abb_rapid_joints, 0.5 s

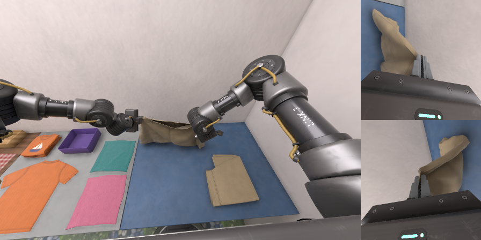R joints 99 6 -130 112 -75 -53 -58, 597 -157 318, 78 -11 -61, -61 9 -79, 3. L joints 99 33 -123 113 -34 -51 54, 637 191 349, 78 -12 -61, 61 -9 79, 3. Torso joints 940. Base. Camera 131 -6 837, 70 -5 -72, -7 -100 0
T_ROB_R: MoveAbsJ [99.2,6.5,-129.9,111.8,-75.2,-52.8,-58.4], vmax, fine, tool0;
T_ROB_R: g_MoveTo 3.4;
T_ROB_L: MoveAbsJ [98.6,33.1,-122.5,112.9,-34.0,-50.6,54.5], vmax, fine, tool0;
T_ROB_L: g_MoveTo 2.9;
Set_torso [939.6];
Set_base [0.0,0.0,0.0];

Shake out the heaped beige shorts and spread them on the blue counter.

T_ROB_R: MoveAbsJ [99.1,6.4,-129.9,111.9,-75.4,-52.9,-57.9], vmax, fine, tool0;
T_ROB_R: g_MoveTo 0.0;
T_ROB_L: MoveAbsJ [98.6,33.1,-122.5,113.0,-34.1,-50.7,54.6], vmax, fine, tool0;
T_ROB_L: g_MoveTo 0.8;
Set_base [-0.2,0.0,0.0];
